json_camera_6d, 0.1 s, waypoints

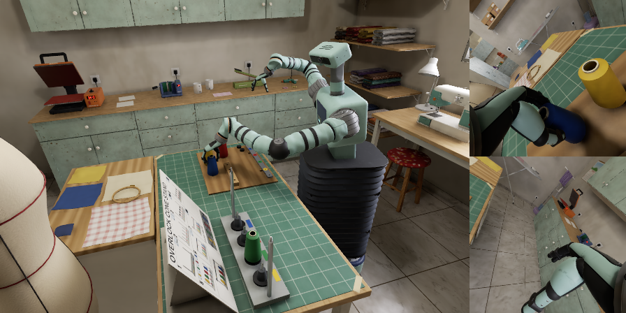R 160 -422 1722, 4 87 48, -89 -18 41, 81, tips 13 -10 103, 18 89 104, 3 90 105. L -115 21 1341, 4 88 48, 96 -18 24, 39, tips 13 -11 104, 20 -63 105, 6 -62 105. Base. Camera 1607, -4 -88 -48
{"right": {"position": [0.160, -0.422, 1.722], "rotation": [-0.449, 0.451, -0.772, -0.893, -0.183, 0.412], "gripper": 0.081, "thumb": [0.013, -0.010, 0.103], "index": [0.018, 0.089, 0.104], "middle": [0.003, 0.090, 0.105]}, "left": {"position": [-0.115, 0.021, 1.341], "rotation": [-0.292, -0.447, 0.845, 0.955, -0.176, 0.237], "gripper": 0.039, "thumb": [0.013, -0.011, 0.104], "index": [0.020, -0.063, 0.105], "middle": [0.006, -0.062, 0.105]}, "base": [0.000, 0.000, 0.000]}

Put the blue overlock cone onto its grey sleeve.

{"right": {"position": [0.160, -0.422, 1.722], "rotation": [-0.440, 0.451, -0.777, -0.897, -0.176, 0.406], "gripper": 0.081, "thumb": [0.013, -0.010, 0.103], "index": [0.018, 0.089, 0.104], "middle": [0.003, 0.090, 0.105]}, "left": {"position": [-0.115, 0.020, 1.341], "rotation": [-0.288, -0.451, 0.845, 0.957, -0.173, 0.234], "gripper": 0.024, "thumb": [0.013, -0.021, 0.103], "index": [0.019, -0.060, 0.105], "middle": [0.005, -0.057, 0.104]}, "base": [0.001, 0.001, -0.001]}
